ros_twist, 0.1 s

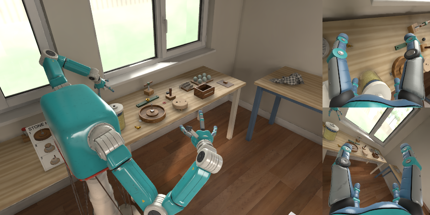R 369 -428 502, 59 80 -11, 80 -60 -7, 126, tips 0 -73 123, 72 0 123, 0 72 123, -72 0 123. L 366 578 274, 40 34 -85, 72 46 52, 126, tips 0 79 120, 79 0 120, 0 -79 119, -79 0 120. Base. Camera -197 -936 1103, 49 67 -55, 79 -61 -4

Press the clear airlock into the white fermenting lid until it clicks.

right_twist: {linear: {x: 0.000, y: 0.000, z: 0.000}, angular: {x: 0.00, y: 0.00, z: 0.00}}
right_gripper: {position: 0.126}
right_thumb: {thumb_x: 0.000, thumb_y: 0.000, thumb_z: 0.000}
right_index: {index_x: 0.000, index_y: 0.000, index_z: 0.000}
right_middle: {middle_x: 0.000, middle_y: 0.000, middle_z: 0.000}
right_ring: {ring_x: 0.000, ring_y: 0.000, ring_z: 0.000}
left_twist: {linear: {x: -0.010, y: 0.009, z: -0.002}, angular: {x: 0.00, y: 0.00, z: 0.00}}
left_gripper: {position: 0.126}
left_thumb: {thumb_x: 0.000, thumb_y: 0.000, thumb_z: 0.000}
left_index: {index_x: 0.000, index_y: 0.000, index_z: 0.000}
left_middle: {middle_x: 0.000, middle_y: 0.000, middle_z: 0.000}
left_ring: {ring_x: 0.000, ring_y: 0.000, ring_z: 0.000}
cmd_vel: {linear: {x: -0.123, y: -0.015}, angular: {z: 0.41}}
